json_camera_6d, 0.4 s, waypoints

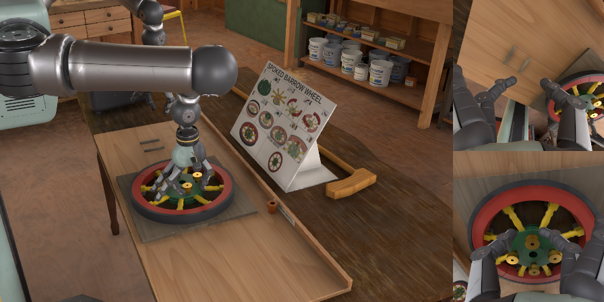R -96 102 1326, 3 87 49, -92 21 -32, 38, tips 0 -30 145, 23 102 129, 0 26 146, -23 102 130. L -223 -144 1591, 0 87 49, 81 29 -52, 40, tips 0 29 145, 23 -103 129, 0 -28 146, -23 -103 129. Base. Camera 1587, 0 -87 -49
{"right": {"position": [-0.096, 0.102, 1.326], "rotation": [0.387, 0.442, -0.809, -0.922, 0.215, -0.323], "gripper": 0.038, "thumb": [0.000, -0.030, 0.145], "index": [0.023, 0.102, 0.129], "middle": [0.000, 0.026, 0.146], "ring": [-0.023, 0.102, 0.130]}, "left": {"position": [-0.223, -0.144, 1.591], "rotation": [0.593, -0.394, 0.702, 0.805, 0.286, -0.520], "gripper": 0.040, "thumb": [0.000, 0.029, 0.145], "index": [0.023, -0.103, 0.129], "middle": [0.000, -0.028, 0.146], "ring": [-0.023, -0.103, 0.129]}, "base": [0.000, 0.000, 0.000]}

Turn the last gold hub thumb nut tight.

{"right": {"position": [-0.129, 0.085, 1.357], "rotation": [0.394, 0.436, -0.809, -0.919, 0.219, -0.329], "gripper": 0.035, "thumb": [0.000, -0.026, 0.144], "index": [0.023, 0.102, 0.129], "middle": [0.000, 0.025, 0.147], "ring": [-0.023, 0.102, 0.130]}, "left": {"position": [-0.223, -0.144, 1.593], "rotation": [0.596, -0.393, 0.700, 0.803, 0.287, -0.523], "gripper": 0.040, "thumb": [0.000, 0.029, 0.145], "index": [0.023, -0.103, 0.129], "middle": [0.000, -0.028, 0.146], "ring": [-0.023, -0.103, 0.128]}, "base": [0.000, 0.000, 0.001]}
